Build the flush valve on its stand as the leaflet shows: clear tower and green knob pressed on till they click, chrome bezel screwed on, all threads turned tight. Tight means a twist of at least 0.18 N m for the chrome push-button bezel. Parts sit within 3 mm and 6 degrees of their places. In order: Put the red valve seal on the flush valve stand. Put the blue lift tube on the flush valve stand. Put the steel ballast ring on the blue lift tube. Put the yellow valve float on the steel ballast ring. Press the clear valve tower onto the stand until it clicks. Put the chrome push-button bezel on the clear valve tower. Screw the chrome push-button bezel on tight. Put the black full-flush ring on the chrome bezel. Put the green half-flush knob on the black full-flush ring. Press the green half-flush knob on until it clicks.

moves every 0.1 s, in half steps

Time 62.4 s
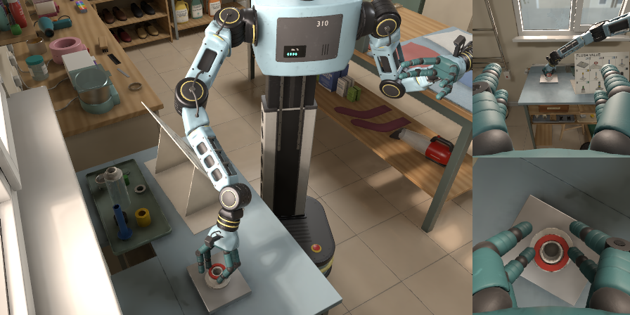C540 R476738412472585455415500553048t519468631i519531631m481529631r481471631e461651495 L620643497412507453453502588112t519566631i519434631m481434631r481566631e634687571

Rt500492500i500509500m500486495r500516495
Rm500487496r500514496
Ri500502500m500488497r500512496
Rm500489498r500510497
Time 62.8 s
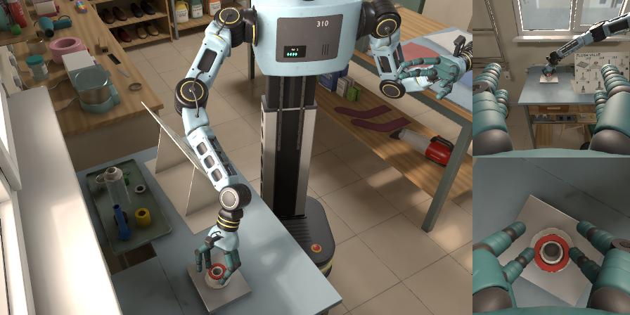C540 R476738412472585455415500553058t519463631i519537631m481530630r481471630e461651495 L620643497412507453453502588112t519566631i519434631m481434631r481566631e634687571

Rm500491498r500509498
Rm500492498r500508498
Rm500494499r500506499
Rm500495499r500505499
Rm500497500r500503500
Rm500498500r500502500
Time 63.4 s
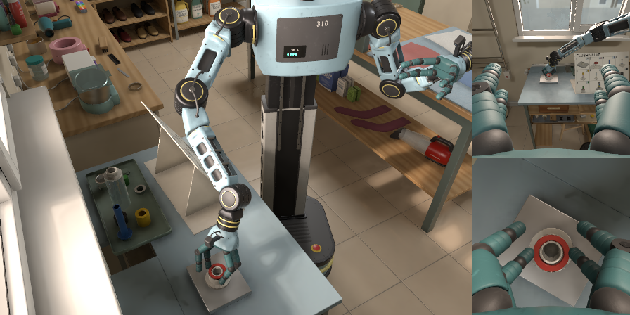C540 R476738412472585455415500553058t519463631i519537631m481530630r481470630e461651495 L620643497412507453453502588112t519566631i519434631m481434631r481566631e634687571

Rm500500501r500501500
Rm500501500r500499500
Rm500502500r500498501
Rm500503500r500497501
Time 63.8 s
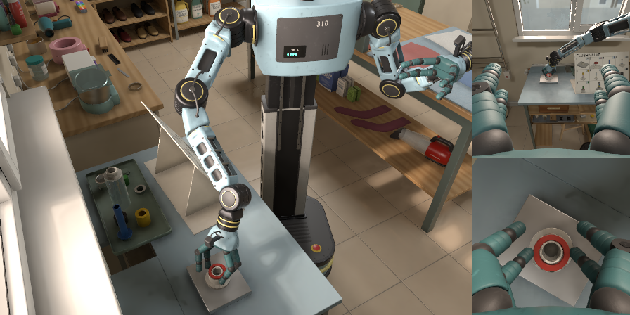C540 R476738412472585455415500553058t519463631i519537631m481532631r481469630e461651495 L620643497412507453453502588112t519566631i519434631m481434631r481566631e634687571

Rm500504500r500496501
Rm500505500r500496500
Rr500496500
hold
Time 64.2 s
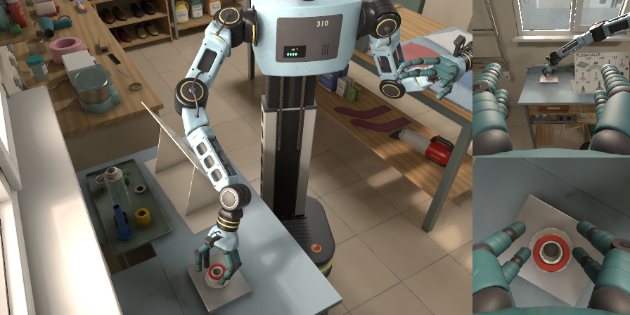C540 R475738412472585455415500553058t519463631i519537631m481537631r481464631e461651495 L620643497412507453453502589112t519566631i519434631m481434631r481566631e634687571

hold
hold
hold
R497498503
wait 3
R496482504t500498500i500502500m500502500r500498500
R489466509499504501500
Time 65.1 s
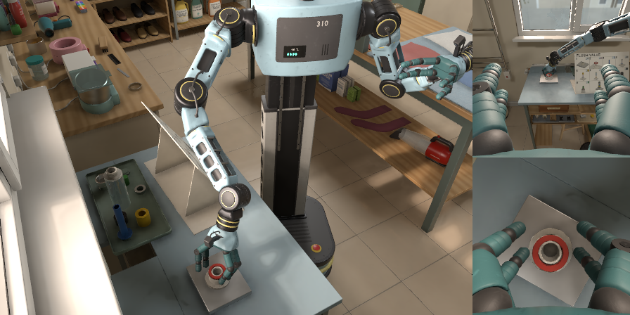C540 R475738412472585455415500553059t519462631i519538631m481537631r481463631e460651495 L620643497412507453453502588112t519566631i519434631m481434631r481566631e634687571

R468446522499514501500
R444436534497526503500
R420432550496536504500
R403430559494544506500e430458537
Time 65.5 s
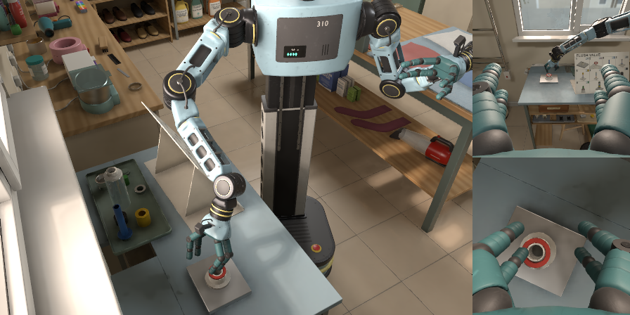C540 R468728416466584457421500562062t519461631i519539631m481539631r481461631e451646498 L620643497412507454454502589112t519566631i519434631m481434631r481566631e634687571

R393436566494548506500e432460540
R387440569494548506500
R383446570496548507500
R383448570497548509500
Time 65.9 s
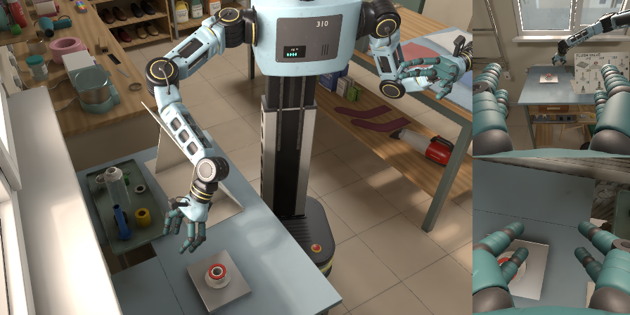C540 R450718426454581464440501580062t519461631i519539631m481539631r481461631e440640505 L620643497412507454454502589112t519566631i519434631m481434631r481566631e634687571

R382452572499548507500
R382454572499546507500
R380458573497546509500
R378462573499544510500
